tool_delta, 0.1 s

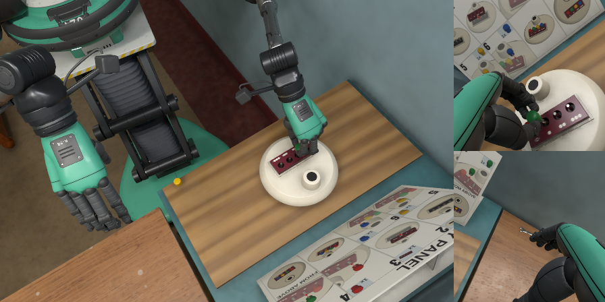R -256 522 224, 0 100 0, 38 0 -93, 96, tips 15 -12 123, 21 106 124, 4 106 125, -13 107 122, -28 104 102. L 72 762 410, -1 100 -1, -51 0 86, 9, tips 15 -36 123, 24 -61 125, 5 -59 124, -10 -43 56, -22 -42 51. Base. Camera 863, -11 88 47, 99 13 0

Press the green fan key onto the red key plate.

R500500500 L500500501500500500491t502480492i498510496m500510495r500500500l500500500 B500500500
